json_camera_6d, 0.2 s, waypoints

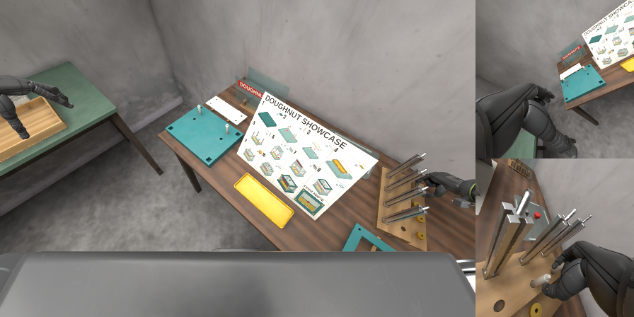R 652 108 629, 0 52 85, -4 -85 52, 18, tips 12 18 104, 13 61 105, 6 37 62, -8 34 55, -18 33 50. L -409 -86 380, 0 52 85, -43 77 -48, 81, tips 13 10 103, 18 -89 104, 3 -90 105, -11 -90 102, -24 -88 86. Base. Head 0 58. Camera 694, 0 -52 -85
{"right": {"position": [0.652, 0.108, 0.629], "rotation": [-0.999, 0.038, -0.023, -0.044, -0.852, 0.521], "gripper": 0.018, "thumb": [0.012, 0.018, 0.104], "index": [0.013, 0.061, 0.105], "middle": [0.006, 0.037, 0.062], "ring": [-0.008, 0.034, 0.055], "little": [-0.018, 0.033, 0.050]}, "left": {"position": [-0.409, -0.086, 0.380], "rotation": [0.905, 0.362, -0.223, -0.425, 0.770, -0.475], "gripper": 0.081, "thumb": [0.013, 0.010, 0.103], "index": [0.018, -0.089, 0.104], "middle": [0.003, -0.090, 0.105], "ring": [-0.011, -0.090, 0.102], "little": [-0.024, -0.088, 0.086]}, "base": [0.000, 0.000, 0.000], "head": [0.000, 1.018]}

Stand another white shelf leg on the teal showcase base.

{"right": {"position": [0.652, 0.110, 0.631], "rotation": [-0.999, 0.047, -0.028, -0.055, -0.848, 0.527], "gripper": 0.018, "thumb": [0.013, 0.019, 0.104], "index": [0.012, 0.060, 0.105], "middle": [0.006, 0.037, 0.062], "ring": [-0.008, 0.034, 0.055], "little": [-0.018, 0.033, 0.050]}, "left": {"position": [-0.410, -0.087, 0.380], "rotation": [0.905, 0.363, -0.223, -0.426, 0.768, -0.477], "gripper": 0.081, "thumb": [0.013, 0.010, 0.103], "index": [0.018, -0.089, 0.104], "middle": [0.003, -0.090, 0.105], "ring": [-0.011, -0.090, 0.102], "little": [-0.024, -0.088, 0.086]}, "base": [0.000, 0.000, 0.000], "head": [-0.005, 1.011]}
